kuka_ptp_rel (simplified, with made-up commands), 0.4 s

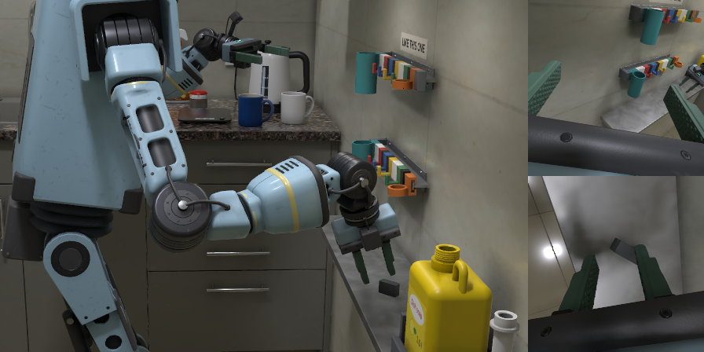R joints 16 39 1 101 43 -83 107, 444 -427 44, 35 9 -93, 92 -20 32, 39. L joints 21 39 13 121 -82 58 -40, 456 264 370, 59 -80 -7, -80 -59 -9, 110. Torso joints 503. Base. Camera -166 -1626 572, 30 92 -25, 95 -30 2

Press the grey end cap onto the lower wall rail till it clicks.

R: PTP_REL {A1 -2.89, A2 -3.36, A3 8.49, A4 -2.74, A5 7.94, A6 3.00, A7 2.60}
R: GRIP(43.5)
